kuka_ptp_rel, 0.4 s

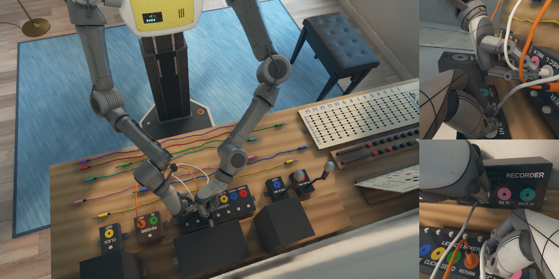R joints 28 12 -26 75 33 -46 40, 713 -53 82, -1 61 -79, 100 -2 -3, 0, tips 18 46 132, 24 55 135, 7 49 68, -11 47 60. L joints 57 26 -81 65 15 -7 2, 789 -16 154, 73 -6 -68, -2 99 -11, 0, tips 17 -40 134, 18 -58 135, 7 -49 68, -11 -47 60. Torso joints 854. Base. Camera 948 -97 1074, -44 16 -88, 28 96 4

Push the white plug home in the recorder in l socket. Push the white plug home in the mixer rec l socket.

R: PTP_REL {A1 -0.84, A2 0.65, A3 0.56, A4 5.34, A5 -1.76, A6 -3.69, A7 2.35}
R: GRIP(12.4)
R: SET_thumb({thumb_x -4.3, thumb_y -28.4, thumb_z 5.7})
R: SET_index({index_x -3.2, index_y 31.8, index_z 6.4})
R: SET_middle({middle_x 0.0, middle_y -0.3, middle_z 9.7})
R: SET_ring({ring_x 0.0, ring_y -2.4, ring_z 9.0})
L: PTP_REL {A1 -3.16, A2 2.65, A3 3.29, A4 8.10, A5 -4.24, A6 -5.11, A7 0.40}
L: GRIP(13.0)
L: SET_thumb({thumb_x -3.9, thumb_y 29.2, thumb_z 6.3})
L: SET_index({index_x -4.0, index_y -31.0, index_z 7.2})
L: SET_middle({middle_x 0.1, middle_y 0.6, middle_z 8.4})
L: SET_ring({ring_x 0.0, ring_y 1.7, ring_z 9.2})
SET_base({forward 1.1, left -0.1, turn_left -0.08})
